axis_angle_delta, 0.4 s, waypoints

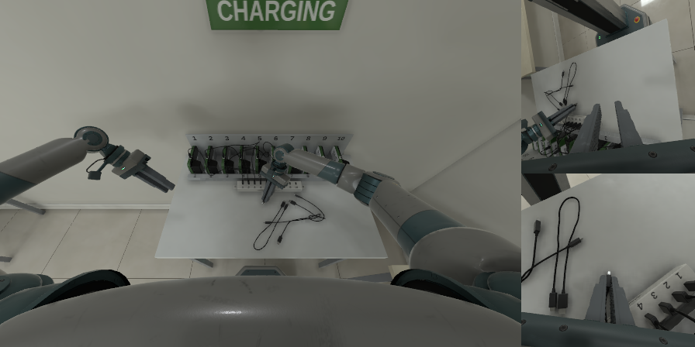R 502 -24 27, -35 27 -90, 66 75 -3, 8. L 454 353 221, -15 -55 -82, 0 83 -55, 27. Base. Head 0 56. Camera 127 2 804, 56 0 -83, 0 -100 0

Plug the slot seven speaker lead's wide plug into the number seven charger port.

right position: 1.2 -0.3 14.5; rotation: -0.05 -0.92 0.40 14.9; gripper: 0.0
base: 0.0 0.0 0.0
